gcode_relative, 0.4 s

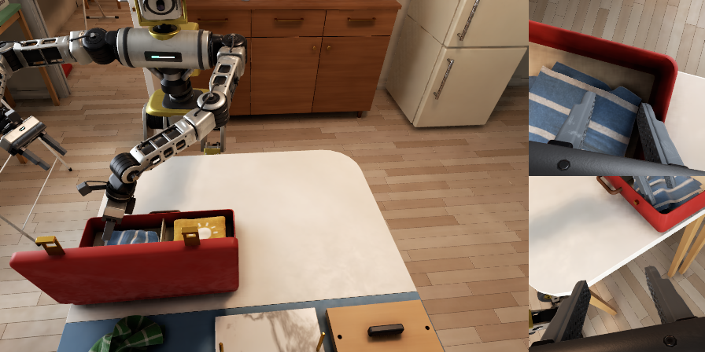R 423 -277 159, 20 71 -67, 96 -27 0, 59. L 596 -91 57, 21 -38 -90, -97 -18 -16, 45. Base. Camera 1200 312 841, -73 2 -68, 0 100 3

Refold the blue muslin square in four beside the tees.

T1 G91 G1 X0.0 Y-0.7 Z-0.3 A0.5 B0.0 C0.0 S58.8
T2 G91 G1 X5.8 Y-10.4 Z-24.0 A0.0 B-0.2 C0.0 S45.1
